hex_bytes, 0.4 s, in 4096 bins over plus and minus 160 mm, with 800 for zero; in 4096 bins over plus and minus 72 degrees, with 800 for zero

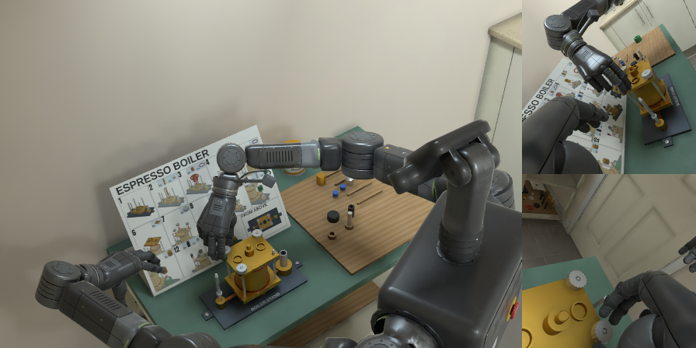R -151 1128 1010, -1 100 -4, -37 -4 -93, 28, tips 15 25 124, 24 69 125, 6 68 125, -10 41 65, -21 39 59. L -320 1073 856, 19 96 21, -61 28 -74, 96, tips 15 12 123, 21 -106 124, 4 -106 125, -13 -107 122, -28 -104 102. Base. Camera 1281, -4 66 75, 100 6 0

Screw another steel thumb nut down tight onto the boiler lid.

8047F57F87F98087F8B578008008007FD7F38008007F38008007F38028008008008077F77FD800800800000800800800800800800800800800800800800800800800800800800
